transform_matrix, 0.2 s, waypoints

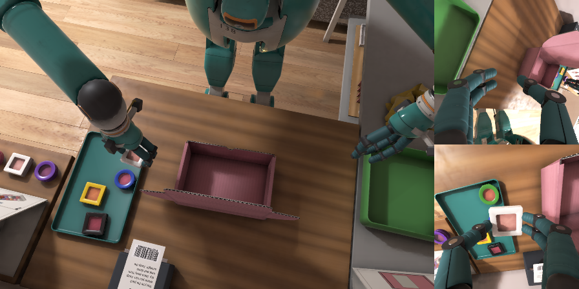R 508 -224 116, 3 0 -100, 22 98 1, 48, tips 0 -33 145, 12 33 146, -12 33 146. L 457 298 172, 31 -43 -85, 28 -81 52, 34, tips 0 26 146, 12 -25 146, -12 -24 147. Base. Camera 751 19 817, -39 -6 -92, -14 99 -1
right matrix: -0.976 0.217 0.031 0.508 0.218 0.976 0.001 -0.224 -0.030 0.008 -1.000 0.116; gripper: 0.048; thumb: 0.000 -0.033 0.145; index: 0.012 0.033 0.146; middle: -0.012 0.033 0.146
left matrix: 0.906 0.284 0.313 0.457 0.401 -0.809 -0.430 0.298 0.131 0.516 -0.847 0.172; gripper: 0.034; thumb: 0.000 0.026 0.146; index: 0.012 -0.025 0.146; middle: -0.012 -0.024 0.147
base: 0.000 0.000 0.000

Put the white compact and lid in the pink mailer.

right matrix: -0.991 0.123 0.048 0.516 0.123 0.992 0.002 -0.167 -0.048 0.008 -0.999 0.120; gripper: 0.033; thumb: 0.000 -0.017 0.141; index: 0.012 0.020 0.143; middle: -0.012 0.020 0.143
left matrix: 0.906 0.283 0.313 0.457 0.401 -0.808 -0.431 0.298 0.131 0.516 -0.846 0.172; index: 0.012 -0.024 0.146; middle: -0.012 -0.025 0.146
